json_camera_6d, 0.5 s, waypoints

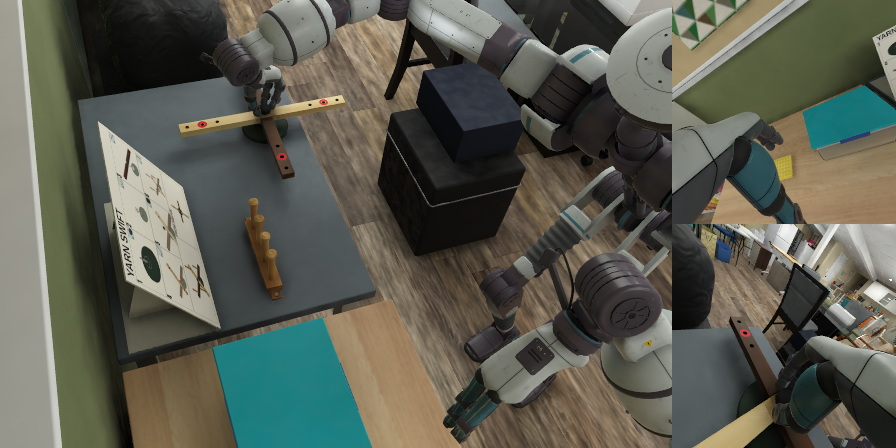R -196 -318 1670, -7 61 79, 58 -62 53, 24, tips 22 35 153, 34 76 154, 9 82 155. L 230 258 922, -7 61 79, 82 -41 40, 119, tips 22 14 152, 30 -130 154, 6 -130 154. Base. Camera 1210, 8 -62 -78
{"right": {"position": [-0.196, -0.318, 1.670], "rotation": [-0.813, -0.495, 0.307, 0.578, -0.620, 0.530], "gripper": 0.024, "thumb": [0.022, 0.035, 0.153], "index": [0.034, 0.076, 0.154], "middle": [0.009, 0.082, 0.155]}, "left": {"position": [0.230, 0.258, 0.922], "rotation": [-0.571, -0.674, 0.470, 0.818, -0.414, 0.399], "gripper": 0.119, "thumb": [0.022, 0.014, 0.152], "index": [0.030, -0.130, 0.154], "middle": [0.006, -0.130, 0.154]}, "base": [0.000, 0.000, 0.000]}

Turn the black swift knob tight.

{"right": {"position": [-0.197, -0.317, 1.670], "rotation": [-0.986, -0.164, 0.035, 0.151, -0.777, 0.611], "gripper": 0.033, "thumb": [0.022, 0.030, 0.153], "index": [0.034, 0.081, 0.154], "middle": [0.009, 0.086, 0.155]}, "left": {"position": [0.230, 0.258, 0.922], "rotation": [-0.571, -0.673, 0.470, 0.818, -0.414, 0.399], "gripper": 0.119, "thumb": [0.022, 0.014, 0.152], "index": [0.030, -0.130, 0.154], "middle": [0.006, -0.130, 0.154]}, "base": [0.000, 0.000, 0.000]}
